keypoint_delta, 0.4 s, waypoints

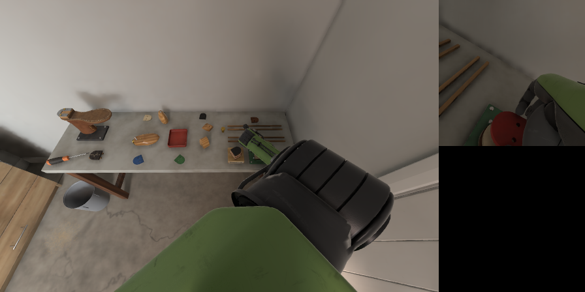R 228 770 428, -1 99 12, 100 0 1, 29, tips 16 18 107, 16 78 108, 6 45 63, -10 43 56. Base. Camera 828, 0 86 52, 100 0 0

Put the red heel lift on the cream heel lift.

R501511501512501498481501498t499508497i501489497m500500500r500500500 B500500500
